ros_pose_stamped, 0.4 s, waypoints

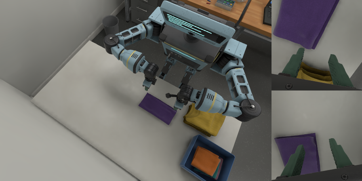R 393 -105 906, 0 0 -100, -100 -9 0, 50. L 411 128 905, -2 0 -100, -99 -17 2, 50. Base. Camera 854 73 1898, -35 -22 -91, -54 84 1
right_pose: {position: {x: 0.3926, y: -0.1054, z: 0.9064}, orientation: {x: -0.738, y: 0.675, z: 0.001, w: 0.001}}
right_gripper: {position: 0.0501}
left_pose: {position: {x: 0.4108, y: 0.1283, z: 0.9051}, orientation: {x: 0.764, y: -0.645, z: -0.006, w: 0.005}}
left_gripper: {position: 0.0501}
base: {forward: 0.0000, left: 0.0000, turn_left: 0.000}

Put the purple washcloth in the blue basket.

right_pose: {position: {x: 0.3909, y: -0.1274, z: 0.9147}, orientation: {x: -0.770, y: 0.638, z: -0.001, w: -0.002}}
left_pose: {position: {x: 0.4449, y: 0.1020, z: 0.9029}, orientation: {x: 0.867, y: -0.498, z: -0.006, w: 0.001}}
left_gripper: {position: 0.0531}
base: {forward: 0.0001, left: -0.0001, turn_left: 0.000}
